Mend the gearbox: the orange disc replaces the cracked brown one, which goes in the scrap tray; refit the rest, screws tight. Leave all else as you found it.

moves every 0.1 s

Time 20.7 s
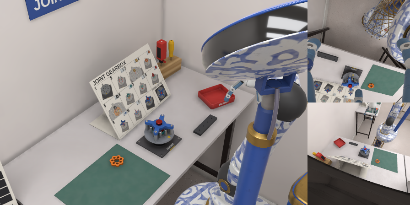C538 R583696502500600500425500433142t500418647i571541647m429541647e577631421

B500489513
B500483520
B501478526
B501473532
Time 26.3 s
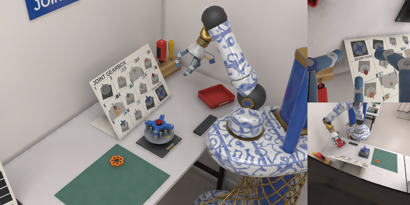C538 R534741626450585486425449457066t500459647i535521647m465520647e553646566

R492513523495518505500
R491513522494518505500
R491513522494517505500
R491513522494517505500
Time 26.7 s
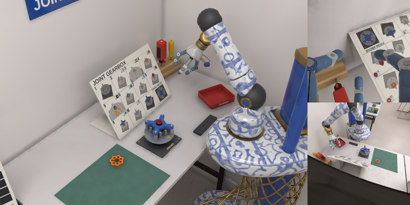C538 R531747635441581493421441482066t500459647i535521647m465520647e550652574

R491513522495518505500
R491513522495518506500e494515514
R491513522494517505500
R490513522494517505500
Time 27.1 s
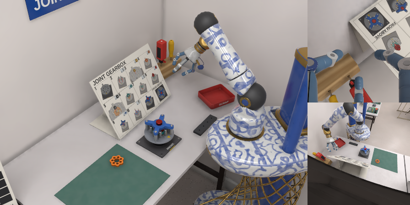C538 R527752645435576501424435506066t500459647i535521647m465520647e548659580

R489514522495517505500
R488514522495517505500
R489513518494517505500
R489509513494517505500
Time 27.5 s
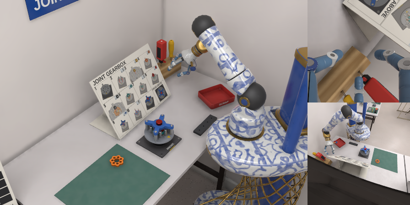C538 R523758655431572511433432530066t500459647i535521647m465520647e547665585

R489505504496513504500
R490502497498508502500
R493501495
hold
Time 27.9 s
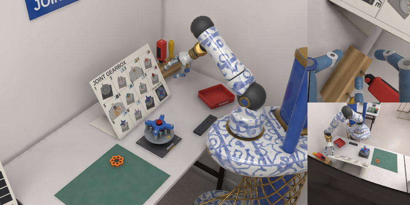C538 R519760655430570517441431541066t500459647i535521647m465520647e546665584

R500500500500500500500
hold
R499499500
R496499503
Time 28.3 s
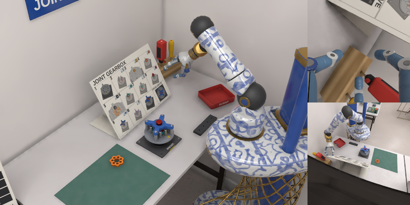C538 R519760655430570517441431541066t500459647i535521647m465520647e546665584

R493498507
R492498509
R492498508
R493499507
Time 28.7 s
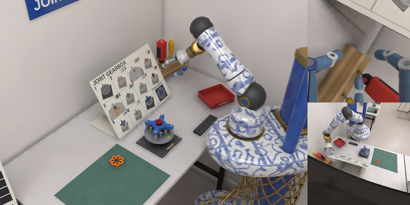C538 R516759658430570517441431541066t500459647i535521647m465520647e545666585

R493499507
R494500506
R493500506
R493500506m499501500
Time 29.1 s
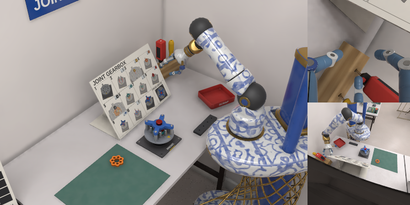C538 R513759661430570517441431541064t500459647i535521647m466519646e545667586

R493500506
R496500503
Rm498502501
Rm497503501
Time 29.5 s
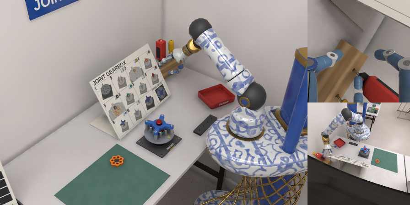C538 R512759662430570517441431541064t500459647i535521647m466518646e544668586

Rm497504501
R500500500
R505499496m496505501
R510495494e500494495
R511484498499502496500
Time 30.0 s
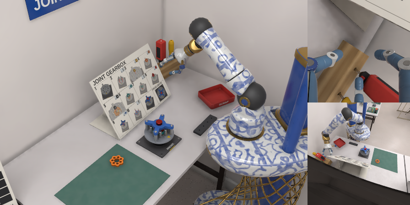C538 R514758661431570517441431541067t500459647i535521647m463522647e545667585

R508471505498504492500m501499500
R504461510497506487500
R502456513497507485500
R500455513497508484500e491495483
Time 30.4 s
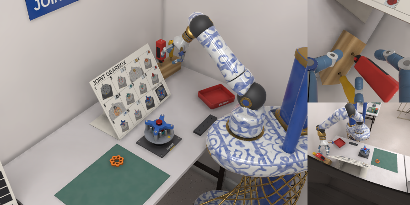C538 R517742665446582520433444550067t500459647i535521647m464521647e544661578

R499455514496508483500e489502488
R495457514496508483500e489508496
R492462514497508484500e490513504
R487476511497507486500
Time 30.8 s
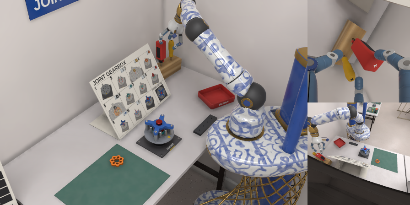C538 R515725670469593520429463560066t500459647i535521647m464521647e540663576

R484489507497506488500
R488498503499503493500
R495500501500501497500
hold
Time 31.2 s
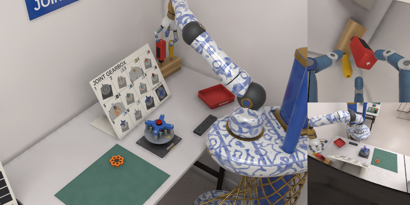C538 R512724672479596520429471564066t500459647i535521647m464521647e537669579

hold
R498508502499500500500
R496516504499500499500
R495525506
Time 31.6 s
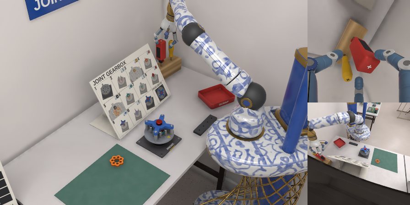C538 R511728673480596519428472564066t500459647i535521647m464521647e537671580

R493532507500500499500
R492536507
R493537507
R494533506
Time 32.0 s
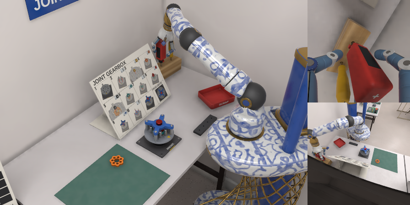C538 R508743676480596518428473564066t500459647i535521647m464521647e535678584

R495526505e495516505
R496519503
R497513501
R499505501
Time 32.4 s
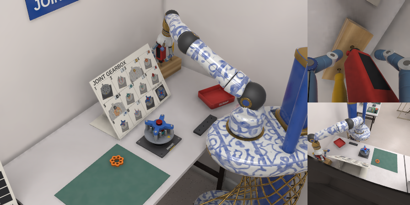C538 R506751677480596519428473564066t500459647i535521647m464521647e534683586

hold
hold
Rt500503500i497498500m503498500
Rt500506500i495497500m505497500
hold
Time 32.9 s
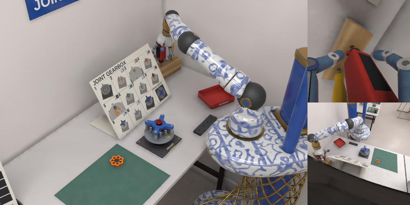C538 R506751677480596519428473564059t500463647i532519647m467519647e534683586

Rt500506500i495497500m505497500
Rt500506500i495497500m505497500
Rt500506500i495497500m505497500
Rt500506500i499499500m505497500
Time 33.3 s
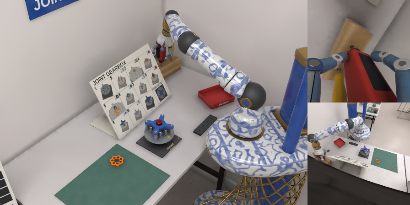C538 R506751677480596519428473564049t500469647i529517647m472516647e534683586

Rt500501499m505497499
Rt500502499i498498499m501499499
Rt500515495i481489492m516490493
Rt500527488i466480481m530482482
Rt500536481i458476471m540477472
Rt500534481
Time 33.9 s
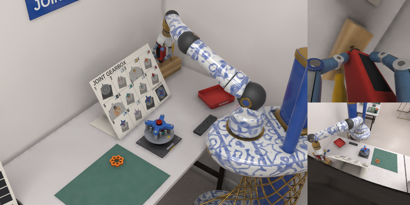C538 R506751677480596518428473564042t500472646i527515646m475513646e534683586

Rt500533482m539479473
Rm538480473
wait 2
R499488500
R499476500
R499465500
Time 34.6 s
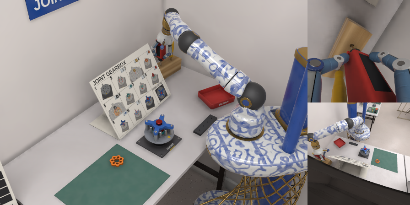C538 R506748677480596518428473564042t500472646i527515646m475513646e534682586

R499460500500501501500
R499456497
R499454491e504484493
R497456479
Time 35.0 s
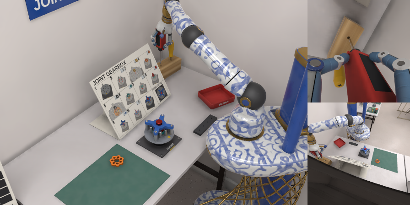C538 R506729676480596519429473565041t500473646i527515646m475513646e537675585

R495461468500500500500
R494470456
R494481448m539481473
R493492444e491474444
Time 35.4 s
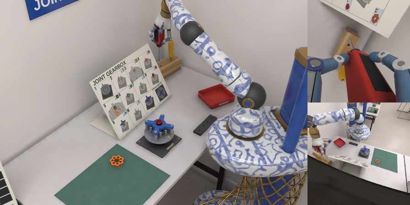C538 R504718662479596519429472565041t500473646i527515646m476513646e534663568

R493497444500500499500e494479445
R493500443e499481445
R494500443e503483448
R493500442e506485449
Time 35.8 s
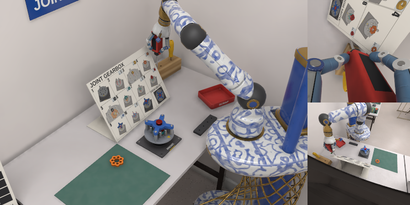C538 R501717637479596520429471565041t500473646i527515646m476514646e534655545

R493500442e509487450
R493500443e512489453
R494500443e514492453
R494499443t500532483i459478471e515495454
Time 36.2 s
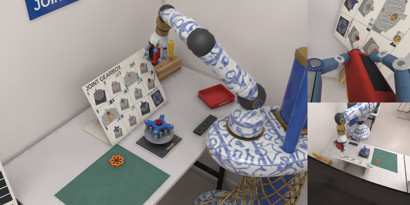C538 R498717613479596520429471565041t500473646i527515646m476514646e539650524

R493500444e516498455
R493500443e517500456
R493500443e518503456
R493500443e518506458
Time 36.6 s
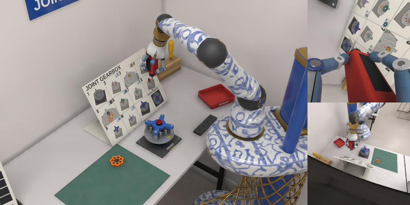C538 R495717593479596519429472565041t500473646i527515646m476514646e546649506

R493500444e518508459
R493500443500500500500e519510460
R493500444e520512462
R494501444e520514465
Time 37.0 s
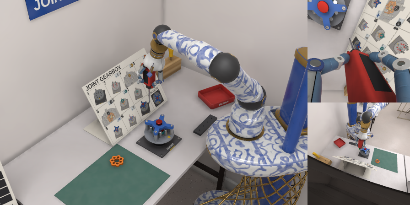C538 R492717567479596520430471565041t500473646i527515646m476514646e554653489

R494502448i458479471
R495505461
R497508474
R499506487
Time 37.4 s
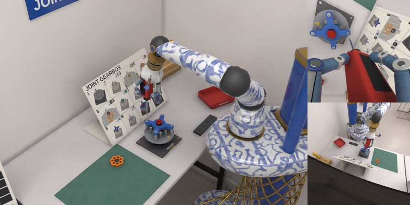C538 R490720550479596520429471565041t500473646i527515646m476514646e560658479

hold
hold
hold
R500503501
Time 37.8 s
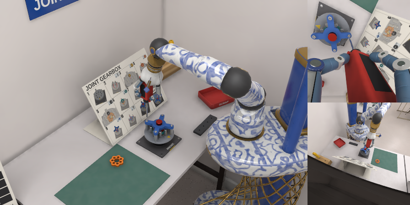C538 R490720549479596519429472565041t500473646i527515646m476514646e561658479

R500507501499500500500
R500508502
R500507502499500500500t500531483m540481473
R500504501
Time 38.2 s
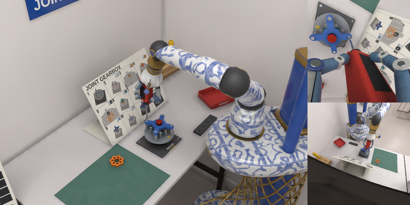C538 R489724549480596518429473565041t500473646i527515646m476514646e560658480

R500501500
R501503500
R501506500
R500507500
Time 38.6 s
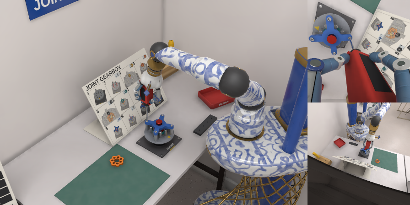C538 R490725549479596518429473565041t500473646i527515646m476514646e559658480

R500508500e497505497
hold
Rt500531483i460476472m538478473
hold
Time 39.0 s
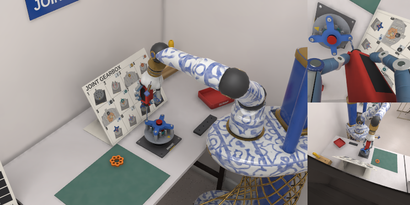C538 R490726549479596518430472565041t500474645i527516646m476514646e559659479

hold
hold
hold
R499506500
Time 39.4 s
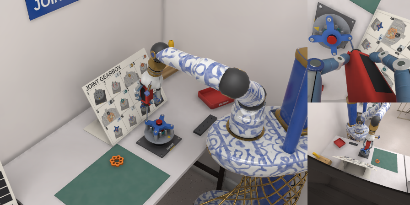C538 R490726549479596518430472565041t500473645i527515646m476514646e559659479

hold
hold
hold
hold
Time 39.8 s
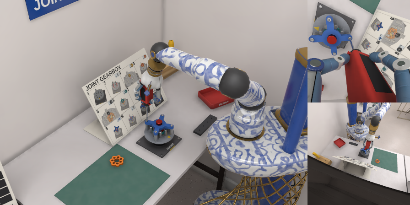C538 R490725549479596518430472565041t500473645i527515646m476514646e559659479

R499506500
hold
hold
hold
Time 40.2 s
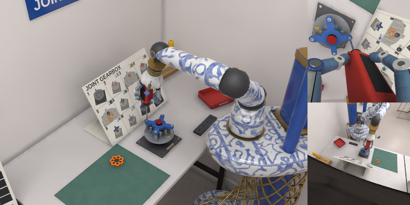C538 R490725549479596518430472565041t500473645i527515646m476514646e559659479

hold
hold
hold
hold
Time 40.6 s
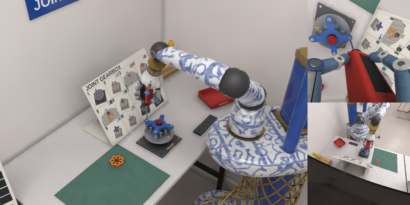C538 R490725549479596518430472565041t500473645i527515646m476514646e559659479

hold
hold
hold
hold
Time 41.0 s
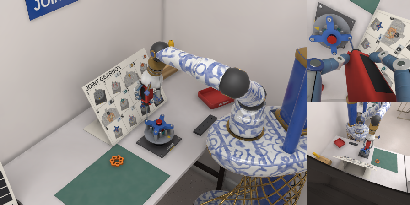C538 R490725549479596518430472565041t500473645i527515646m476514646e559659479

hold
hold
hold
hold
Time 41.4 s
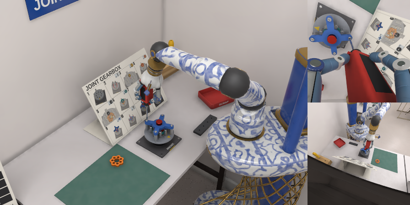C538 R490725549479596518430472565041t500473645i527515646m476514646e559659479

hold
hold
hold
hold
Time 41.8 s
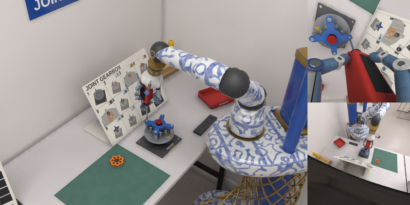C538 R490725549479596518429472565041t500473645i527515646m476514646e559659479

hold
hold
hold
hold
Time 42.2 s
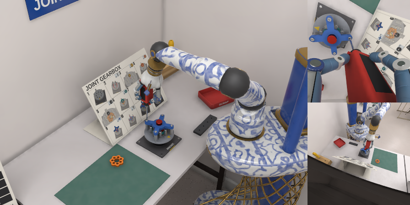C538 R490725549479596518429472565041t500473645i527515646m476514646e559659479

hold
hold
R499501501
R500495499
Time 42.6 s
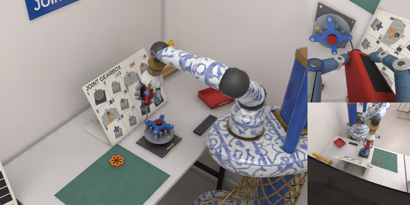C538 R490725549479596518429473565041t500473645i527515646m476514646e559659479

R505492492
R511491481
R517495470500499500500
R520499465e531510477
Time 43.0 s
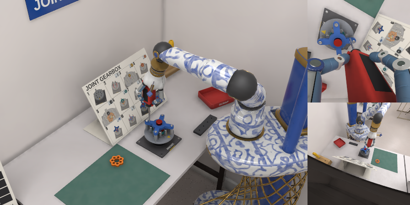C538 R493722542479596518429472565041t500473645i527515646m476514646e566659475

R518501469
R514502476
R507502488500500499500
hold
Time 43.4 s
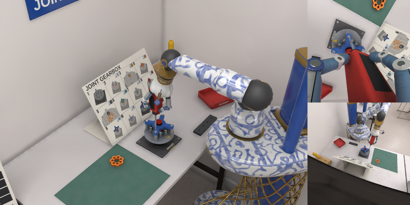C538 R499723532479596518429472564041t500473645i527515646m476514646e575663469

hold
hold
R500501499
R500503499
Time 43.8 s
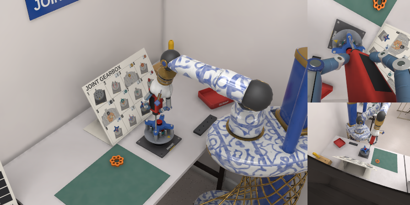C538 R499723532480596518428473564041t500473645i527515646m476514646e575663469

R500505499500500501500
R500506500
R500507500
R500507500
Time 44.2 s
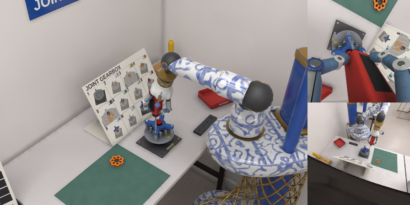C538 R499725532479596518429472564041t500473645i527515646m476514646e575664468

R500507500
hold
hold
hold
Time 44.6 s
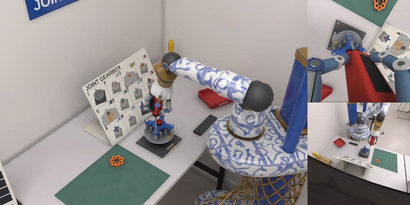C538 R499725532479596518429472564041t500474645i526515646m476514646e575663468

hold
R499506500
hold
hold
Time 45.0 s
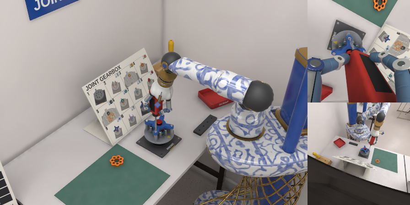C538 R499725532479596518429472564041t500474645i526515646m475514646e575663468

hold
hold
hold
R499506500
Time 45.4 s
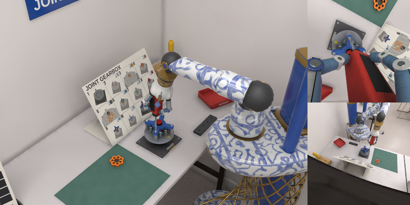C538 R499725532479596518429472564041t500474645i526515646m475514646e575663468

hold
hold
hold
hold
